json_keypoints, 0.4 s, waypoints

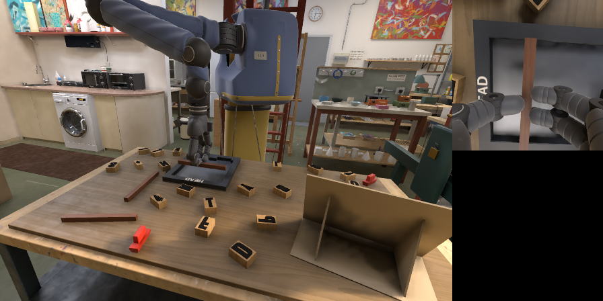R 609 -440 943, 0 0 -100, -88 47 0, 6, tips 0 -16 159, 15 13 160, -15 13 160. Base. Camera 1319 -522 1266, -90 23 -36, 23 97 3
{"arm": {"points": [609.5, -440.5, 1063.4, 620.7, -446.5, 943.4, 597.5, -434.2, 943.5], "thumb": [0.0, -15.8, 159.0], "index": [15.2, 13.0, 159.8], "middle": [-15.2, 13.0, 159.9]}, "base": [0.0, 0.0, 0.000]}

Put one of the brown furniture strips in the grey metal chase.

{"arm": {"points": [609.5, -434.7, 1050.2, 615.0, -446.4, 930.5, 597.3, -437.0, 930.4], "thumb": [0.0, -8.1, 154.6], "index": [15.2, 7.9, 157.0], "middle": [-15.2, 7.9, 157.0]}, "base": [0.0, 0.0, 0.001]}
